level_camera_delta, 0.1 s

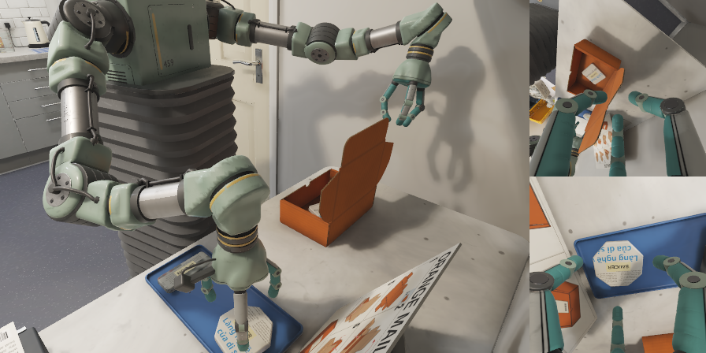R -43 462 365, 0 100 0, -8 0 100, 110, tips 0 -63 147, 55 32 147, -54 31 147. L 349 285 806, -23 94 -25, 92 29 24, 37, tips 0 26 146, 23 -13 147, -23 -13 147. Base. Camera 538, -1 49 87, 100 1 0

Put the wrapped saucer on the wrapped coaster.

R501499501500500500499t500499500i500500500m500500500 L500500500500500500501t500500500i500500500m500500500 B500500500
